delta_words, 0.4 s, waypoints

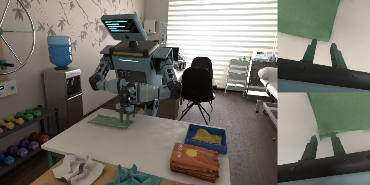R -48 561 1331, -6 100 -5, -94 -4 34, 33. L -86 565 1222, -4 100 7, 94 6 -33, 33. Base. Camera 1420, 0 28 96, 100 -2 0

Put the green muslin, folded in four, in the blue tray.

R down 45 near 3 cw 1 L right 5 down 43 away 7 tipnear 1 cw 1 tipleft 1
